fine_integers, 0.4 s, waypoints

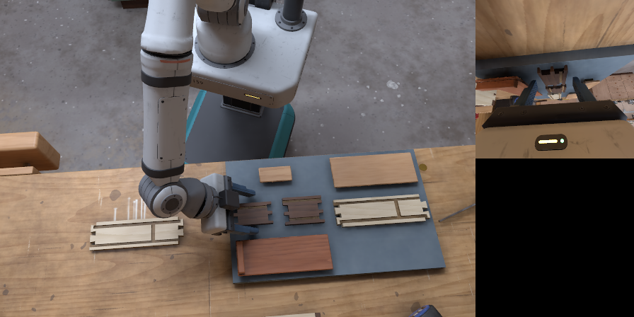R 506 205 41, -26 65 -71, -93 -37 1, 72. Camera 745 256 869, -39 -13 -91, -30 95 0
50596,20512,4145,-21229,14516,8788,7200

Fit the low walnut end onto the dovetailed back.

50550,20695,3708,-21317,14362,8689,7200
